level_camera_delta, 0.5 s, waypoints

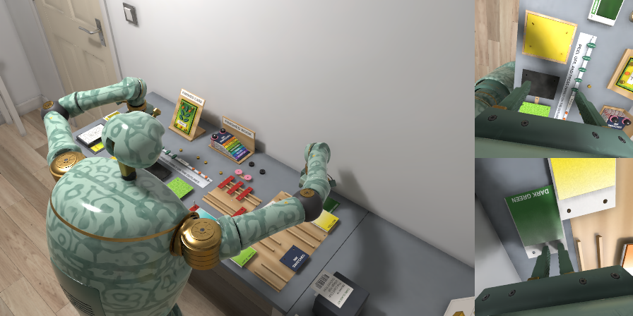R 276 1084 992, 0 100 -1, -67 0 -74, 16. L -361 936 1171, 0 100 1, 66 -1 75, 88. Base. Camera 1096, 0 67 74, 100 0 0

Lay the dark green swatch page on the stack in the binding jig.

R504485504500500500540 L500500500 B500500500
